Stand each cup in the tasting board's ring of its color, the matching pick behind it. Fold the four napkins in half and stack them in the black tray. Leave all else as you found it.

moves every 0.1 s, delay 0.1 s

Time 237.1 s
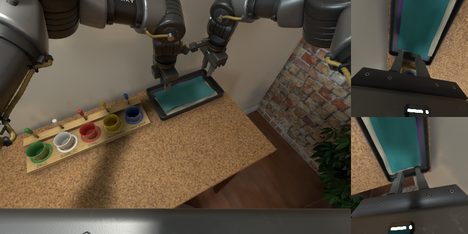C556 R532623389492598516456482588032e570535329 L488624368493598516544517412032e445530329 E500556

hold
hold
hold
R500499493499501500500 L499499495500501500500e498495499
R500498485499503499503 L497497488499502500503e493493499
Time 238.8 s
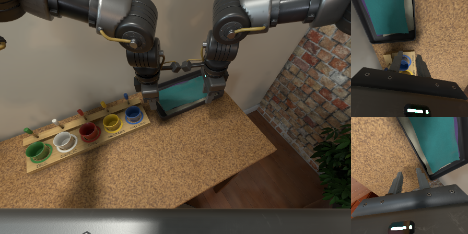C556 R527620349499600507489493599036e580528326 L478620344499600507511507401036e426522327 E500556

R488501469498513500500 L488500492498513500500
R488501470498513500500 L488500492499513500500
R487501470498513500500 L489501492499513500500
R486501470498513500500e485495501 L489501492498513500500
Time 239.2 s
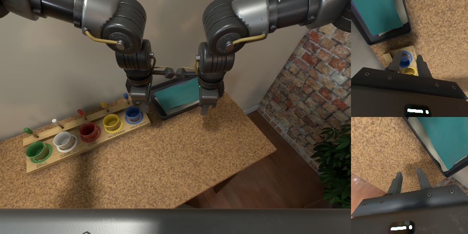C556 R522620337500600505508495600039e577527327 L473620341500600505492505400039e420521326 E500556

R486501470498513501500e484494500 L490500492498513500500
R486500470498513501500 L490500492498513500500
R486500470498513501500 L491501492499513500500
R485501470498513500503 L492501491499513501503
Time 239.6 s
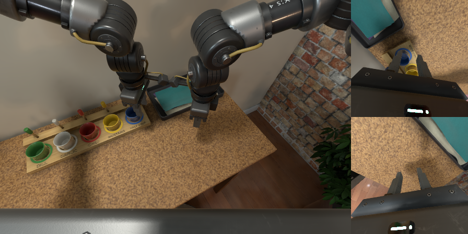C556 R517621327500600503524497597039e571526327 L469620338501600503476503403039e416520325 E500556

R485501470498513500500 L492500491499513501500
R484501472498512500500 L493500492498513500500
R487500479499510501500 L495500494499510500500
R491500486499507501500 L497501495499506500500
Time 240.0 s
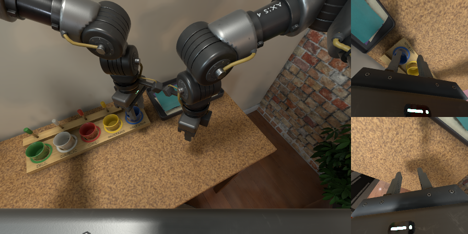C556 R510621313501600501543499590042e563527328 L465621334500600501457501410042e413520324 E500556

R497500493 L499500498500503501500
R500501497 L500500499
L500500500500500500500
hold
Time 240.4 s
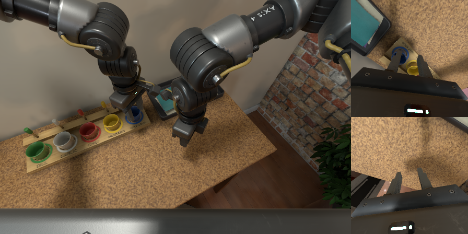C556 R508621310500600500549500587042e560527328 L465621333500600500451500413042e413520324 E500556

hold
B500500501
B500500506
B500500515
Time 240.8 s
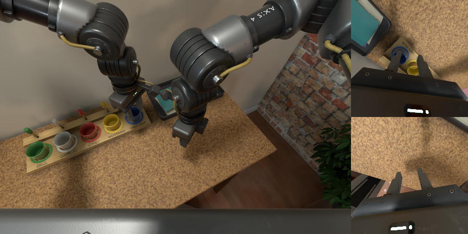C556 R508621309500600500548500588042e560528328 L465621333500600500452500413042e412520324 E500556

B500500523
R498499500 B500500531
B500500538
B500500544
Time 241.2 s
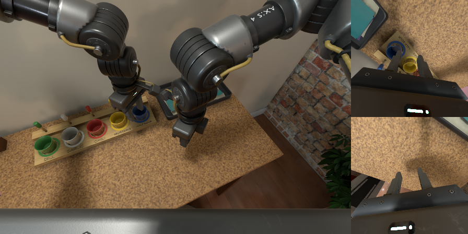C556 R507621309500600500548500588042e560528328 L464621333500600500452500412042e412520324 E500556

L499499499 B500500550
B500500556
R499500499 B500500562
B500500567
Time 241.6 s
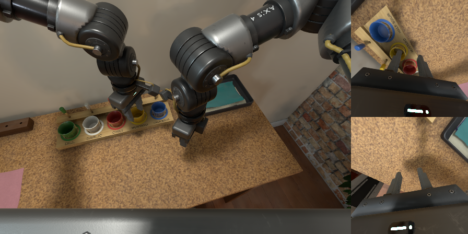C556 R507621309500600500548500588042e560527328 L464621333500600500452500413042e412520324 E500556

B500500572
B500500575
B500500577
B500500580
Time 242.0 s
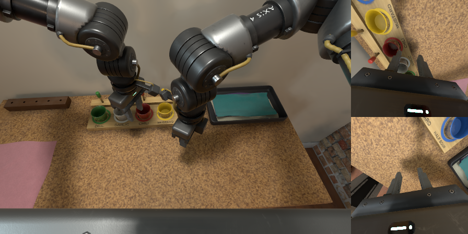C556 R507621309500600500548500588042e560527328 L464621333500600500452500412042e412520324 E500556

B500500582
R499500500 L499500500 B500500583
B500500583
B500500583
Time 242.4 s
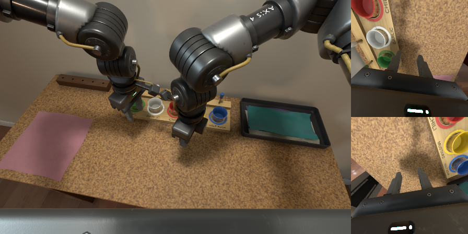C556 R507621309500600500548500588042e560528328 L464621333500600500452500413042e412520324 E500556

B500500580
B500500579
B500500577
B500500574
